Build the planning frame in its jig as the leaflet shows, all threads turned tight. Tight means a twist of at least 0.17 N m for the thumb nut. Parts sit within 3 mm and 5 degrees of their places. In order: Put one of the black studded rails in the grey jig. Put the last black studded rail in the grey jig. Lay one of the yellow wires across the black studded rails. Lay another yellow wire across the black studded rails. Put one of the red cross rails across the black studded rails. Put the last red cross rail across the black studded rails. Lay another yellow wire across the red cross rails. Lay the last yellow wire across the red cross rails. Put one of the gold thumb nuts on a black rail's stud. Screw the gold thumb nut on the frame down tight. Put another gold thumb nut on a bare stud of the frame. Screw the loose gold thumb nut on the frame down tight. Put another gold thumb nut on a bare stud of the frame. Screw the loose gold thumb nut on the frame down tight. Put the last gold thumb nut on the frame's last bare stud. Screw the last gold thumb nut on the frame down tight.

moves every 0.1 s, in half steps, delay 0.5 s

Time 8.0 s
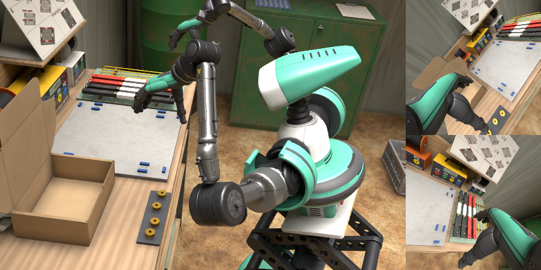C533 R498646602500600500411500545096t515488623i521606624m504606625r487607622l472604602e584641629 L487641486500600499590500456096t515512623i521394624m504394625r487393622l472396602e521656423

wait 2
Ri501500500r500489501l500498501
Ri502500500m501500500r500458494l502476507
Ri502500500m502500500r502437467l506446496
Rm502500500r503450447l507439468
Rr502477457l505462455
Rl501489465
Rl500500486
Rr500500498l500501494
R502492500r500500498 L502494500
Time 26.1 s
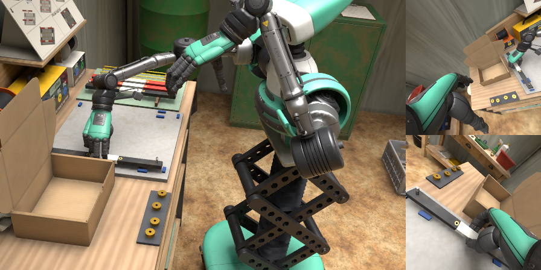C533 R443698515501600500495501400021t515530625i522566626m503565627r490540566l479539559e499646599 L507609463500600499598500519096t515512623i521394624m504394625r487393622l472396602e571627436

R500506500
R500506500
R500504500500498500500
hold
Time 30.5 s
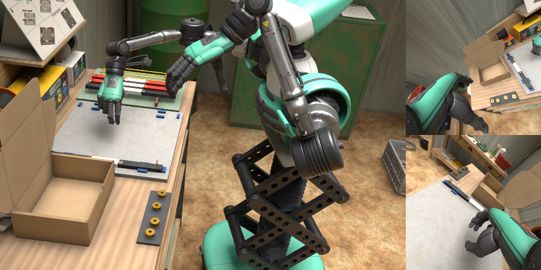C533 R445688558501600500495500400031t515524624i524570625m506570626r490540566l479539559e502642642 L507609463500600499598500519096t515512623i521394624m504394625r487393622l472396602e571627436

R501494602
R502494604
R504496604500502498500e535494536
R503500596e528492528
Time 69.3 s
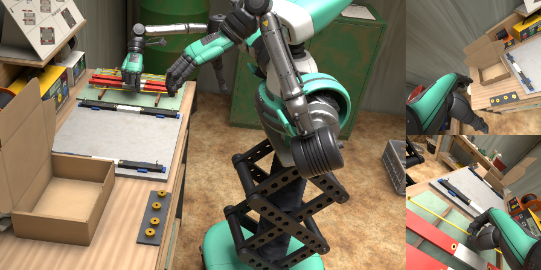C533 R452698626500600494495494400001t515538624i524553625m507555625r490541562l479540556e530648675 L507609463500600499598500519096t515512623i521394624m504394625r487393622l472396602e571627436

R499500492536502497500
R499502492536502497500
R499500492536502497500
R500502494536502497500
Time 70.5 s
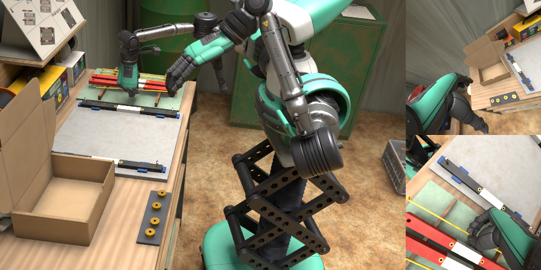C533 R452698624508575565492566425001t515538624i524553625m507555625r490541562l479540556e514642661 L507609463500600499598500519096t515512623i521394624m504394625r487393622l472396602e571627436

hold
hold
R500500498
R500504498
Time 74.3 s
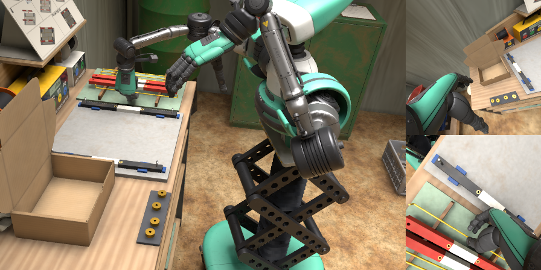C533 R451697620509566574492575434013t515533625i524561626m506561626r491540566l478539559e509641653 L507609463500600499598500519096t515512623i521394624m504394625r487393622l472396602e571627436

R501492512462500503500
R503494514462500505500
R503494514464500505500
R503494514464498503500
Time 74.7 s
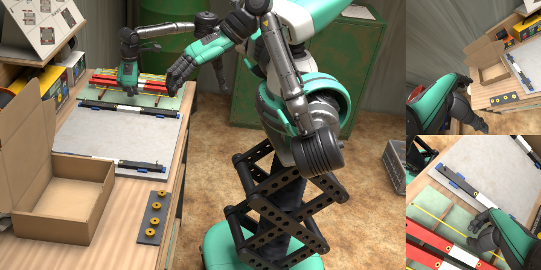C533 R451696622506584554491554416013t515533625i524561626m506561625r491540566l478539559e515642662 L507609463500600499598500519096t515512623i521394624m504394625r487393622l472396602e571627436

R501494512462498503500
R501496512462500503500
R501496512466500502500
R501496510472500504500
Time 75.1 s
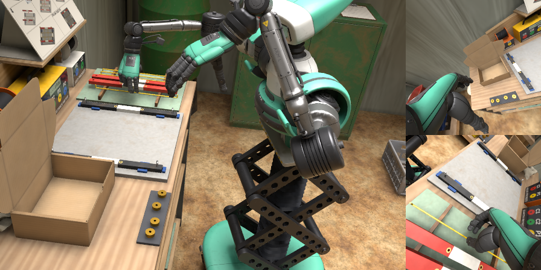C533 R452695623503596528490529405013t515533625i524561626m506561625r491540566l478539559e523644670 L507609463500600499598500519096t515512623i521394624m504394625r487393622l472396602e571627436

R500498506480500503500
hold
hold
hold
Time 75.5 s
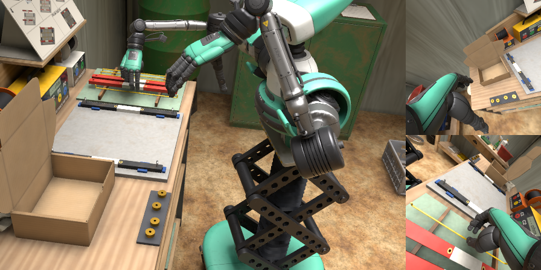C533 R452694625501600501491501400013t515533625i524561626m506561625r491540566l478539559e529646674 L507609463500600499598500519096t515512623i521394624m504394625r487393622l472396602e571627436

hold
hold
R500500498510500499500e492492497
R500502494522500498500e487488493
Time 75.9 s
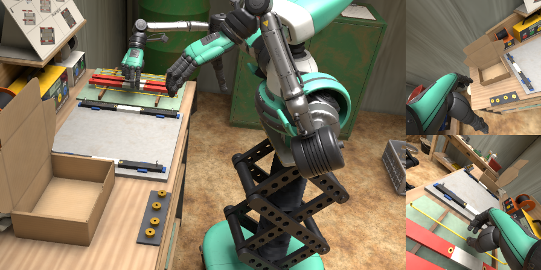C533 R452693625499599489491489401013t515533625i524561626m506561625r491540566l478539559e531647676 L507609463500600499598500519096t515512623i521394624m504394625r487393622l472396602e571627436

R499504490532500498500
R501506490536500495500
R501506490538500495500
R499504490538500497500
R499506490538500497500
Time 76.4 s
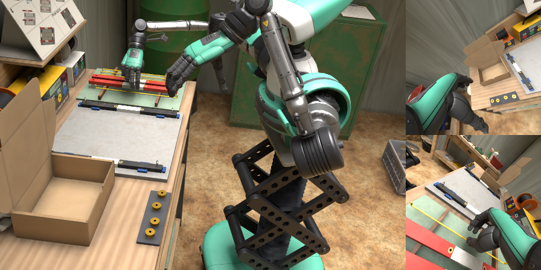C533 R452694625499600494491494401013t515533625i524561626m506561625r491540566l478539559e531646676 L507609464500600499598500519096t515512623i521394624m504394625r487393622l472396602e571627436

R499508490538500497500
R499506488538500497500
R499506488536500497500e470488470
R499508490536498497500e467486466
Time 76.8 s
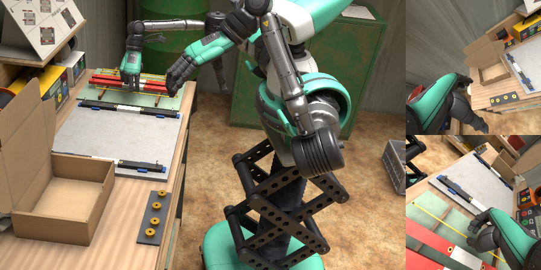C533 R452695624502598521491521403013t515533625i524561626m506561625r491540566l478539559e526645672 L507609463500600499598500519096t515512623i521394624m504394625r487393622l472396602e571627436

R499508492538500497500
R501508492538500497500
R499508490536500497500
R499508492532500498500
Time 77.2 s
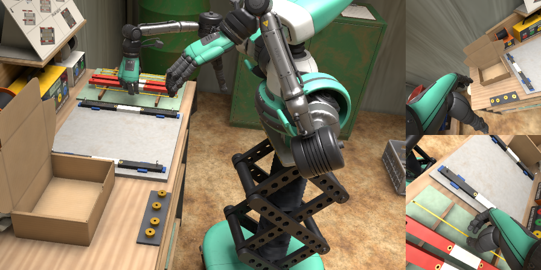C533 R452696623505588548492548413013t515533625i524561626m506561625r491540566l478539559e519643667 L507609463500600499598500519096t515512623i521394624m504394625r487393622l472396602e571627436

R500506494524500498500
R502504498514500499500
hold
R500500500
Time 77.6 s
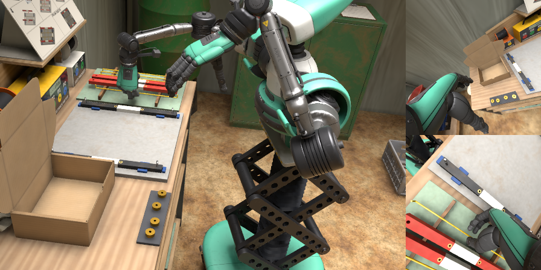C533 R452697622506571570493570429013t515533625i524561626m506561625r491540566l478539559e513641659 L507609463500600499598500519096t515512623i521394624m504394625r487393622l472396602e571627436

hold
hold
hold
hold
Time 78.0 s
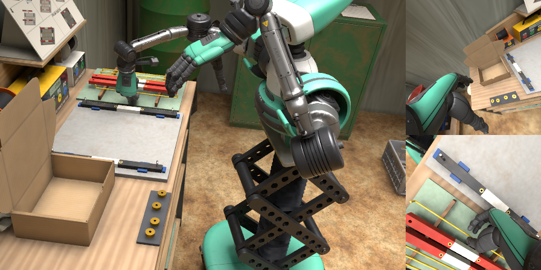C533 R452698621507559580494580441013t515533625i524561626m506561625r491540566l478539559e508642653 L507609463500600499598500519096t515512623i521394624m504394625r487393622l472396602e571627436

hold
R502502504
R503506508
R501508508498500500500
R501508508
R501506508
R501506508500498500500
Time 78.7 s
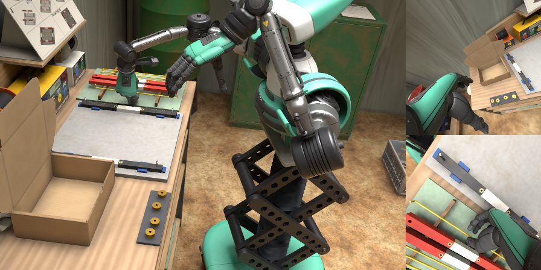C533 R452698621507560580494580441013t515533625i524561626m506561625r491540566l478539559e508642652 L507609463500600499598500519096t515512623i521394624m504394625r487393622l472396602e571627436

R501506508
R501506508
hold
R500500500
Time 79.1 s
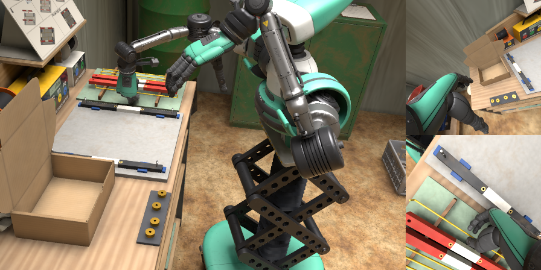C533 R452700623507560579494580440013t515533625i524561626m506561625r491540566l478539559e509642654 L507609463500600499598500519096t515512623i521394624m504394625r487393622l472396602e571627436

Rm500503501
hold
hold
Rm501504502
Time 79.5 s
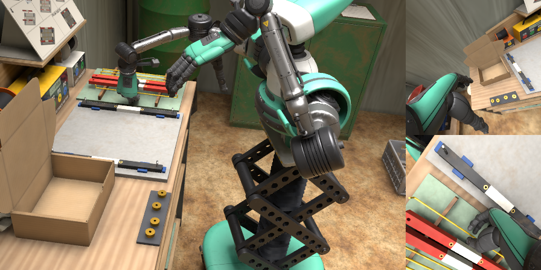C533 R452701624506561579495580440012t515533625i524561626m506559625r491540566l478539559e509643655 L507609463500600499598500519096t515512623i521394624m504394625r487393622l472396602e571627436

hold
hold
R500500502498500500500
Rm500504501
R502500502498500500500
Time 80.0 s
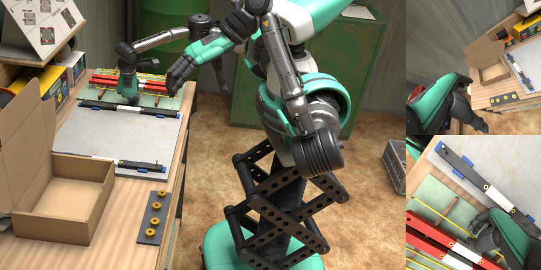C533 R452701624507560579494580440012t515533625i524561626m506560625r491540566l478539559e509643654 L507609463500600499598500519096t515512623i521394624m504394625r487393622l472396602e571627436

R502500502498500500500
R500500502498500500500
R500502502496500500500
R500502502
R500500504498500500500
R500500504498500500500
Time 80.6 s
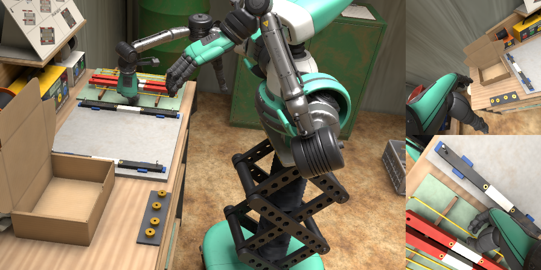C533 R452701624506562579494579439013t515533625i524561626m506561625r491540566l478539559e510643655 L507609463500600499598500519096t515512623i521394624m504394625r487393622l472396602e571627436

hold
hold
R500502502
hold
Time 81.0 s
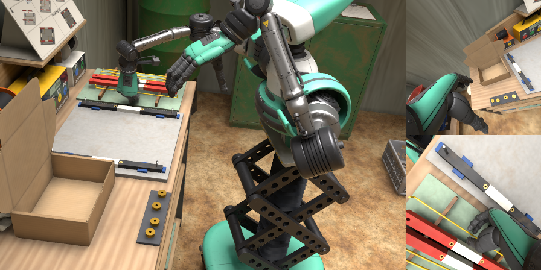C533 R452701625506563577494577437013t515533625i524561626m506561625r491540566l478539559e510643656 L507609463500600499598500519096t515512623i521394624m504394625r487393622l472396602e571627436

Rm500501500
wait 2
Rt500505499i500495499m500498500
Rt500507499i500493499m500496500
Rt500506500m500495500
Rt500504500i499495500m500495500
Rt500504500i499496500m500495500
Rt500499500i500496500m500495500
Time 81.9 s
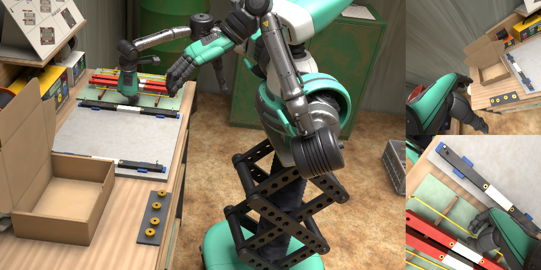C533 R452701625506564576493577436013t515533625i524561626m506561625r491540566l478539559e511643657 L507609463500600499598500519096t515512623i521394624m504394625r487393622l472396602e571627436

Rt501503499i500499499m500500499
Rt501505498m500500499r499500498l500500499
Ri499499500l500500498
R500500500498500500500m500499500r500500497
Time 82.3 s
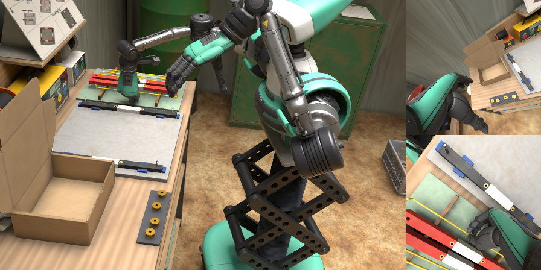C533 R452701625506564576493577436001t515539625i524554625m506556625r491540566l478539559e511643657 L507609463500600499598500519096t515512623i521394624m504394625r487393622l472396602e571627436

Rr500501498l501500498
Rr500501498
hold
Rt500502500
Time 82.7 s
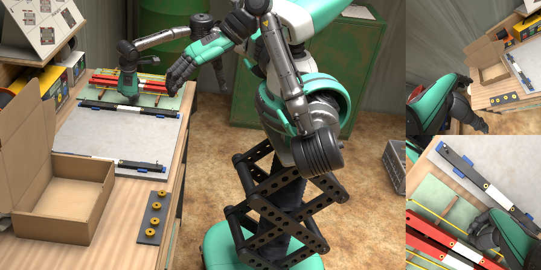C533 R452701625506564577493577436000t515541624i524552625m506553624r490540565l478539559e511643657 L507609463500600499598500519096t515512623i521394624m504394625r487393622l472396602e571627436

R500498500t500501500i500500499
Rt500499500i500501500m500501500r500500501
R500496500i500502500m500502500
R500496500t500494500i501508500m500507500r500500502l500500502
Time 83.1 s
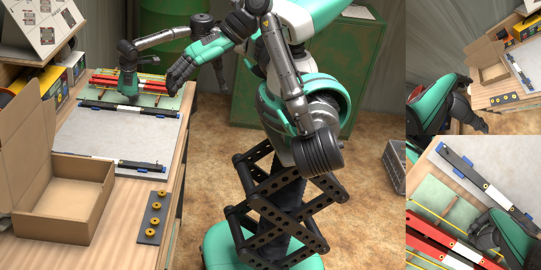C533 R452701625506565576493576436000t515541624i523551625m506553625r490541562l479540556e511643657 L507609463500600499598500519096t515512623i521394624m504394625r487393622l472396602e571627436

R500496500t500493500i500509500r500500502
R500494498r500500502
R499488492m500502500r500500502l500500502
R499484490498500500500i500501500m500501501
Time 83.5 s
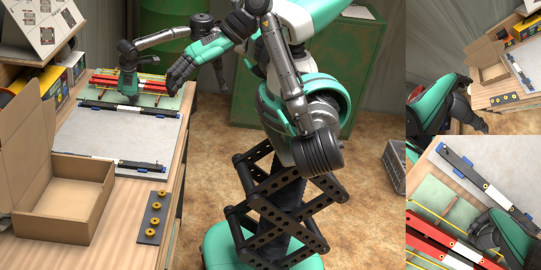C533 R452701625506565576493576436000t515541624i523552625m506553625r490541562l479540556e511643657 L507609463500600499598500519096t515512623i521394624m504394625r487393622l472396602e571627436

R500486494490500501500t500499500
R500490500480500501500
R502492506472500502500
R501494510466500502500
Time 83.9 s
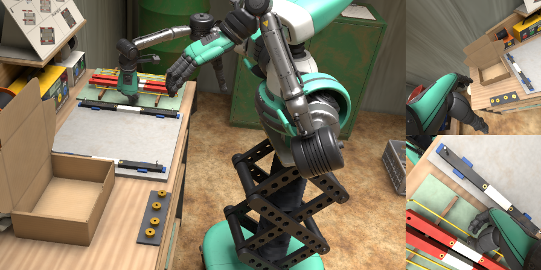C533 R452700625506565576493576436011t515534624i523561625m506560625r490540565l479540558e511642657 L507609463500600499598500519096t515512623i521394624m504394625r487393622l472396602e571627436

R501494512464498503500
R503496512464498503500
R503496510464500503500
R501496512464500503500
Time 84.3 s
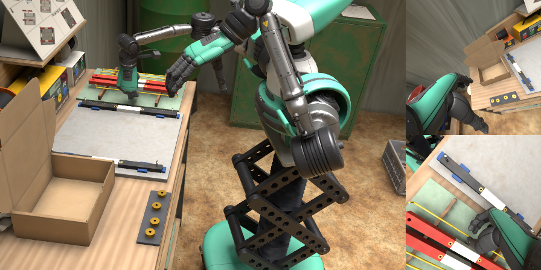C533 R451697623505572569493569428013t515533624i523561625m506561625r490540566l478539560e512642658 L507609463500600499598500519096t515512623i521394624m504394625r487393622l472396602e571627436

R501496512462500503500
R501496512462500503500
R501496512464500503500
R501498512464500503500
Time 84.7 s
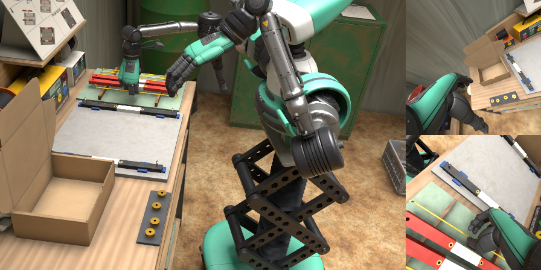C533 R452697625503588548493548412013t515533624i523561625m506561625r490540566l478539560e519643666 L507609463500600499598500519096t515512623i521394624m504394625r487393622l472396602e571627436

R501498512464498503500
R501498512466498502500
R501498510472500502500
R501498508478500502500
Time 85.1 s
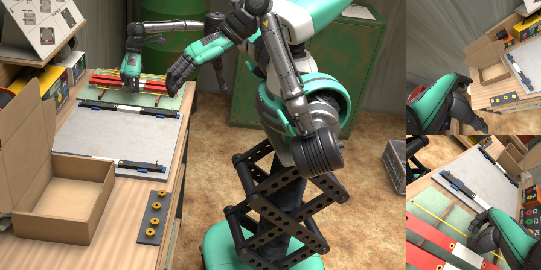C533 R452696626501598521492521403013t515533624i523561625m506561625r490541566l478539560e526645672 L507609463500600499598500519096t515512623i521394624m504394625r487393622l472396602e571627436

R500500504488500501500
hold
hold
hold
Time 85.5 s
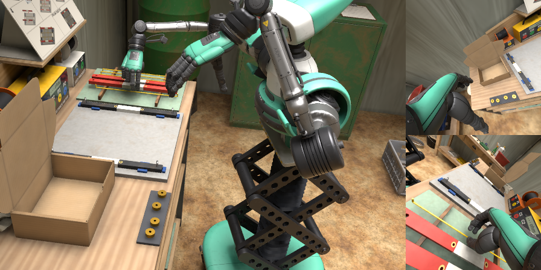C533 R452696628499600496493496400013t515533624i523561625m506561625r490540566l478539560e530647675 L507609463500600499598500519096t515512623i521394624m504394625r487393622l472396602e571627436

hold
R502508500
R502518500500500498500
R502522500e496498498
R500520500
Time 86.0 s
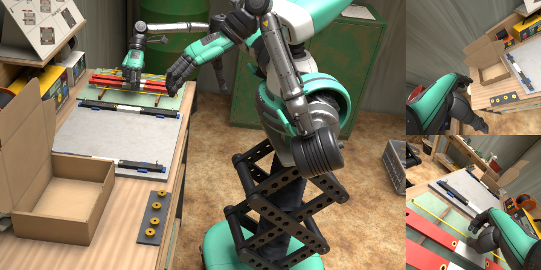C533 R452696628498599488493488401013t515533624i523561625m506561625r490541566l478539560e532648676 L507609463500600499598500519096t515512623i521394624m504394625r487393622l472396602e571627436

R500512502
Rt500499501
hold
hold
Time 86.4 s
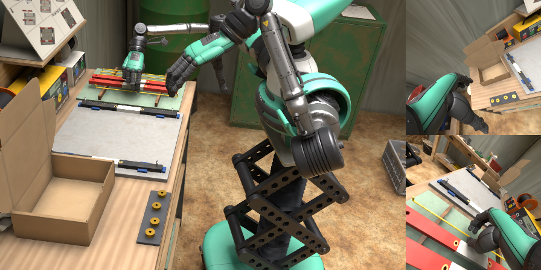C533 R452698628499599488493488401013t515533624i523561625m506561625r490540566l478539560e532648676 L507609463500600499598500519096t515512623i521394624m504394625r487393622l472396602e571627436

hold
Rt501500500
hold
Rt500506500i500496500m500495500
R500502500
Rt500506500i500495500m500494500
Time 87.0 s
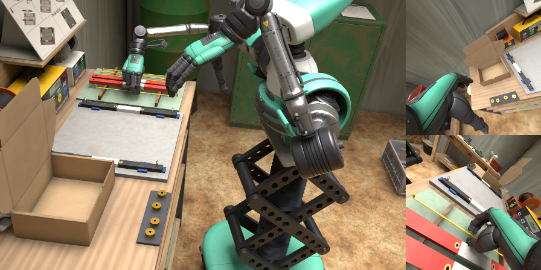C533 R452701628499599488493488401013t515533625i523561625m506561625r490540566l478539560e531648676 L507609463500600499598500519096t515512623i521394624m504394625r487393622l472396602e571627436

Rt500506500i500495500m500494500
Rt500502500i500495500
Rt500501499i500495500m500499499
Rt500507498i500499499m499497498r500500499l500500499
Rr500500498l500500498
Rr500500497
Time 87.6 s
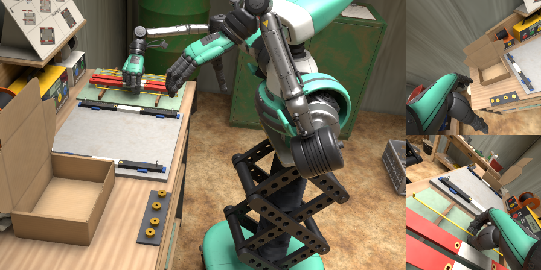C533 R452701628499599488493488401003t515538625i523557625m507556626r490541566l478539560e531648676 L507609463500600499598500519096t515512623i521394624m504394625r487393622l472396602e571627436

Rt501507498r500500497l501500498
hold
hold
hold
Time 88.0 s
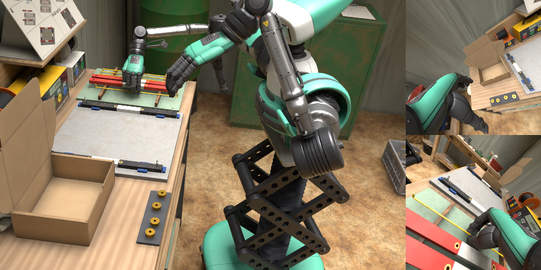C533 R452701628499599488493488401001t515538625i524554626m507554626r490541566l478539559e531648676 L507609463500600499598500519096t515512623i521394624m504394625r487393622l472396602e571627436

hold
Rt500505498i499497499r500501499l500500499
hold
hold
